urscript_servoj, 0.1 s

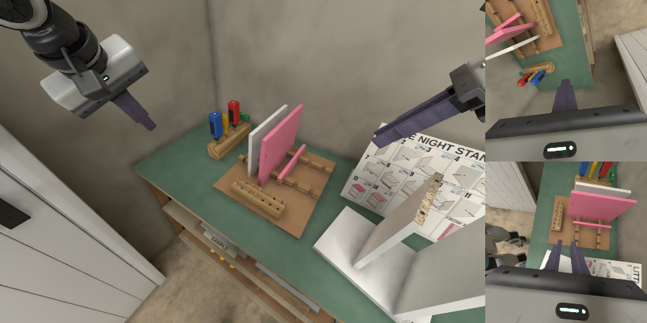R joints 101 66 -74 102 110 -86 -18, 480 -249 375, 25 43 -87, 86 -51 0, 22. L joints 102 58 -72 117 83 -99 -72, 486 261 372, 48 2 -88, -69 62 -36, 0. Torso joints 395. Base. Head 6 43. Camera 152 8 589, 72 7 -69, 10 -100 0
servoj([1.7605, 1.1469, -1.2895, 1.7789, 1.9270, -1.5047, -0.3191]) # right
rq_move(211) # right
servoj([1.7738, 1.0157, -1.2508, 2.0452, 1.4535, -1.7198, -1.2483]) # left
rq_move(255) # left
set_torso([0.395])
set_base([0.000, 0.000, 0.0000])
set_head([0.0996, 0.7578])

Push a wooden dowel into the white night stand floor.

servoj([1.7458, 1.1323, -1.2972, 1.7878, 1.9108, -1.4865, -0.3049]) # right
servoj([1.7735, 1.0159, -1.2508, 2.0442, 1.4535, -1.7191, -1.2496]) # left
